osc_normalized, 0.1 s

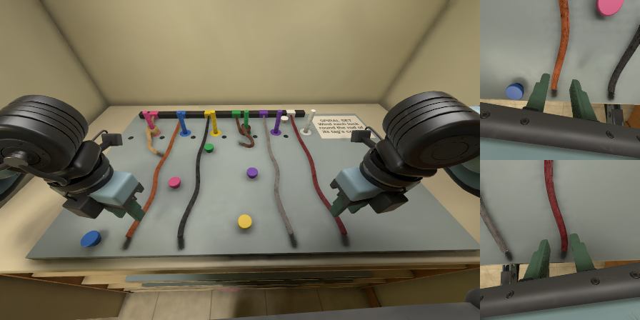R 374 -238 870, 1 1 -100, 14 -99 0, 32. L 388 222 870, 0 0 -100, -22 -98 0, 32. Base. Head -3 47. Camera 227 -4 1195, 68 -4 -73, -5 -100 0

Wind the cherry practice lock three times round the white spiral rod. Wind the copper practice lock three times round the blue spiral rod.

[0.000, -0.001, -0.002, -0.005, 0.004, 0.000, 0.41, -0.002, -0.001, 0.000, 0.000, 0.000, 0.000, 0.42, 0.000, 0.000, 0.000, 0.000, 0.000]
